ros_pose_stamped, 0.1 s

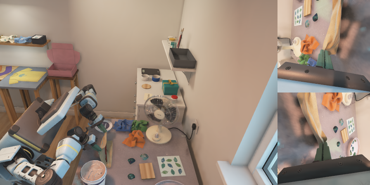R 555 -78 121, 63 14 -76, 77 0 64, 2. L 559 105 120, 63 -14 -76, -77 0 -64, 2. Base. Camera 786 -988 1129, 0 86 -52, 100 3 6
right_pose: {position: {x: 0.5547, y: -0.0779, z: 0.1209}, orientation: {x: 0.645, y: 0.682, z: 0.286, w: 0.193}}
right_gripper: {position: 0.0018}
left_pose: {position: {x: 0.5587, y: 0.1050, z: 0.1196}, orientation: {x: -0.645, y: 0.681, z: -0.287, w: 0.194}}
left_gripper: {position: 0.0018}
base: {forward: 0.0000, left: 0.0000, turn_left: 0.000}

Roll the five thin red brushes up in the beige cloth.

right_pose: {position: {x: 0.5547, y: -0.0780, z: 0.1209}, orientation: {x: 0.645, y: 0.682, z: 0.287, w: 0.193}}
right_gripper: {position: 0.0035}
left_pose: {position: {x: 0.5584, y: 0.1049, z: 0.1200}, orientation: {x: -0.645, y: 0.681, z: -0.288, w: 0.194}}
left_gripper: {position: 0.0033}
base: {forward: -0.0001, left: 0.0000, turn_left: 0.000}
